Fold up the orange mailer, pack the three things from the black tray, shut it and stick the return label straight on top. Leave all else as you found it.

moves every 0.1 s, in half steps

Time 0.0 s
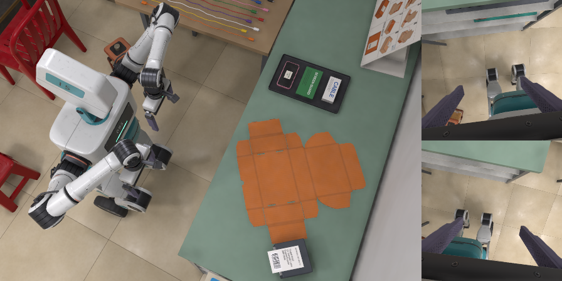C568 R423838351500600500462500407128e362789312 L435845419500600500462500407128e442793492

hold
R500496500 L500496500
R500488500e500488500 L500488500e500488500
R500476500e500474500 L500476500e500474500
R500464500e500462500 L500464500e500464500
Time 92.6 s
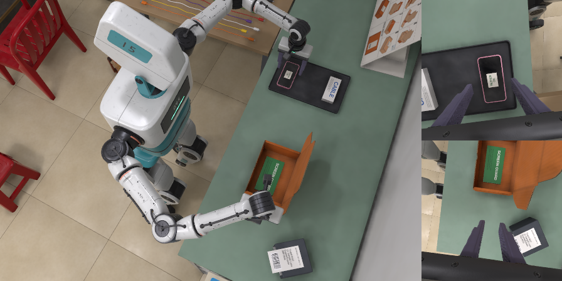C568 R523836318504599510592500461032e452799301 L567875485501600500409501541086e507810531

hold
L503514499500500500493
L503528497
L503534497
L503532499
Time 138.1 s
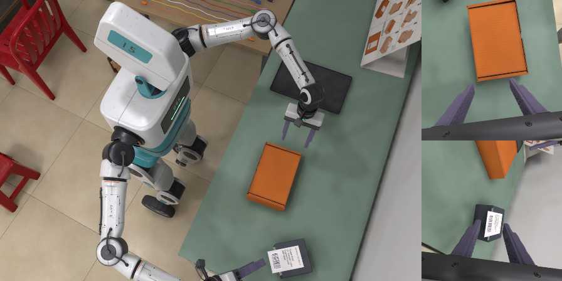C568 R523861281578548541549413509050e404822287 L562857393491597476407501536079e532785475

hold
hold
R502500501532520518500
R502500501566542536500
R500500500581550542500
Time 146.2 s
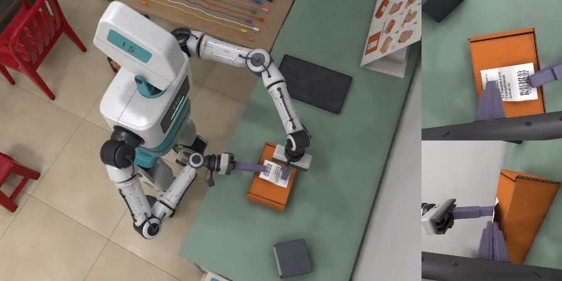C568 R533868369599510490490599503000e423864315 L552872362494598483407501536000e527793441

hold
R502498501500502500510
hold
R500498500
R496496499500498500500
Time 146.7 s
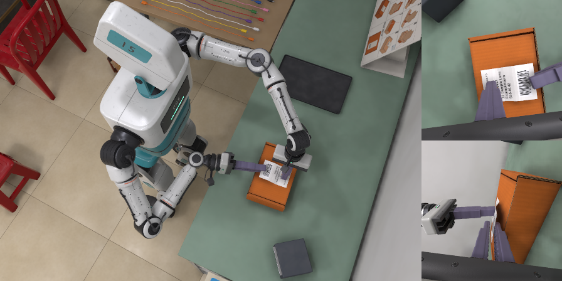C568 R533868369599510489490599503010e423865316 L552872362494598483407501536000e527793441

R475494492500496500500
R453492483500494500500
R448484473502490501500
R458474466500486500500
R470466461501482498500
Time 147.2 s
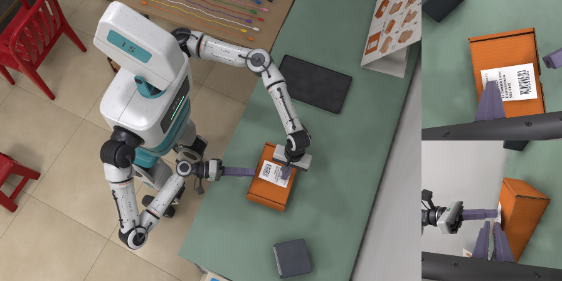C568 R522863363599510499490599502010e412857305 L552872362494598483407501536000e527793441

R478462457501478498500 L498510499
R482460457500476500500 L490498505
R482458457500476500500 L476486509
R482458459500478500500 L462482513500500500500e504468522
R479458460500478500500 L457492518
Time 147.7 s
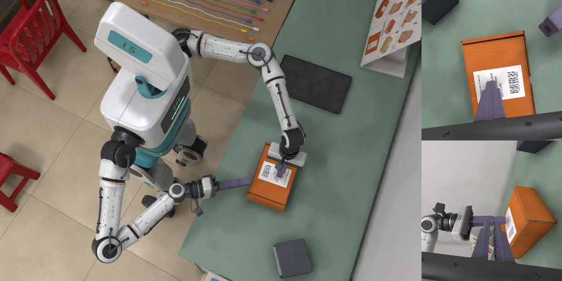C568 R517852351597510520489599501010e396833291 L546869364495598484407501536000e527789444

R482456459501476498500 L471508514
R483462459501478498500 L488516505
R489480476500486500500 L496520501
R496496492 L497518501
R502500501500500500500 L497514501
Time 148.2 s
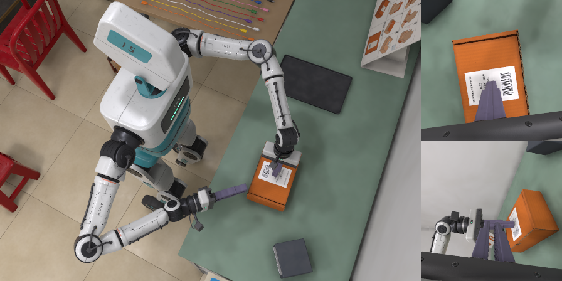C568 R513845345594510532490599499010e385820290 L543872365495598483407501536000e528789447

L497512503
L487498507
R500500500 L476486511
L462484513
L455492515e498474518
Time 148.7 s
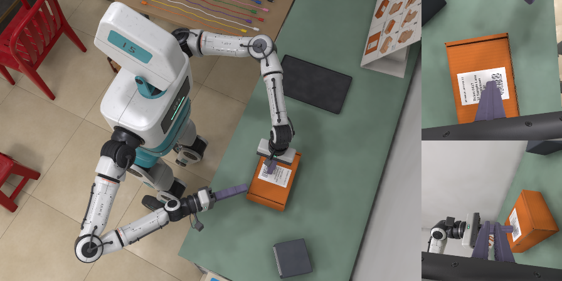C568 R513845345594510532490599499010e385821290 L538870367494598484407501536000e528786450

L469506511
L488516505
L497520503
L497518501
L497514501
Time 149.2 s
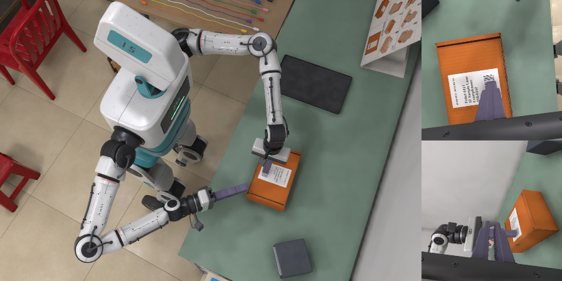C568 R513845345594510532490599499010e385820290 L534872369495598483407501536000e529785451

L497512501
L497500501
L497490501
L500488500
hold
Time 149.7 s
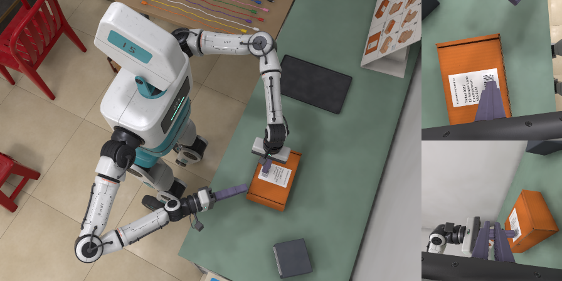C568 R513846344594510532490599499010e385821290 L534871369494598484407501536000e528784452

hold
hold
R498490493500500500540 L505462516500500500540
R495480488500500500540 L511430537498500499540e500464546
R492476485500500500540 L520434563496500501540e502464572
R494476486500500500540 L526460584497500503540e505480590
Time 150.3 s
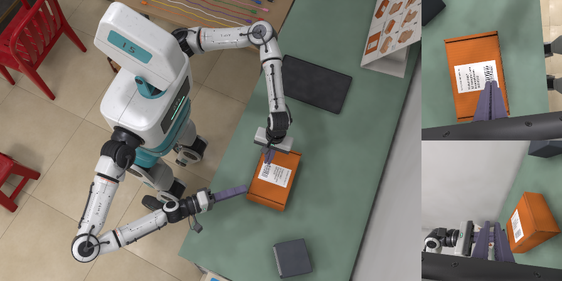C568 R512842342594510532490599499016e383817290 L536860376494598482407501536012e529778461

R495478484500500500540 L532470592497500503540e503490597
R495478484500500500540 L531470594497500503540e499496598
R495478484500500500530 L529468595495500503527e492500598
R494478486 L529468593495500503500e485502594
R496488492 L529470593497500503500e481506586
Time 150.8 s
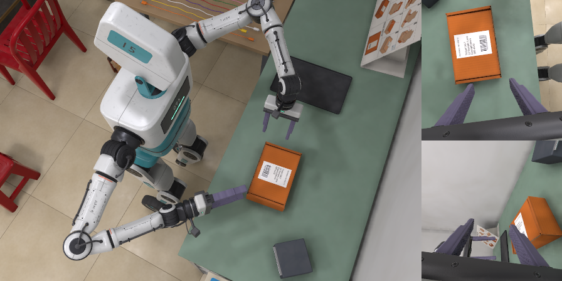C568 R511836338594510532489599499080e379811290 L545851402492597477407501536080e527777489

L527472586497500503500e482512576
L517484553e488506544
L507494519
hold
hold
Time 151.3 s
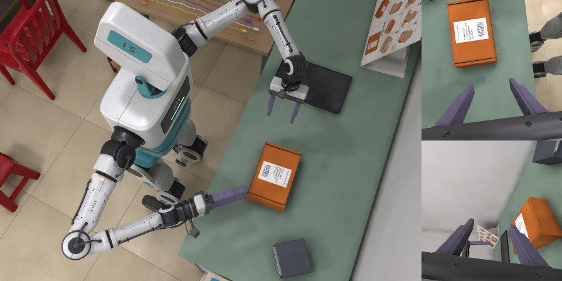C568 R511836338594510532489599499080e379810290 L549847414491597475407500536080e524779499

R500500500
hold
hold
hold
hold
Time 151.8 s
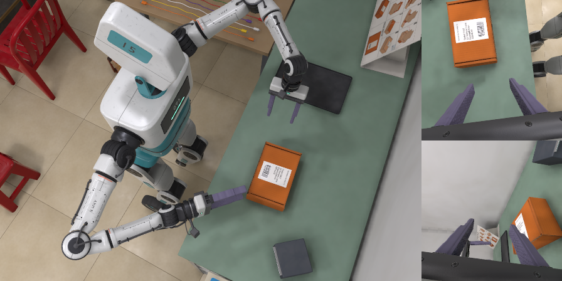C568 R511836338594510532489599499080e379810290 L549847414491597476407500536080e525779499

hold
hold
hold
hold
